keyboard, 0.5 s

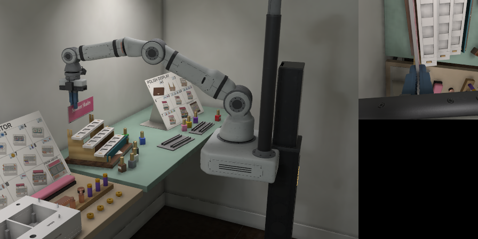R -464 552 1865, -1 100 -7, 97 -1 -23, 4. Camera 807, 0 31 95, 100 -1 0

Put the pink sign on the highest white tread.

> a4 f6 w1 x4
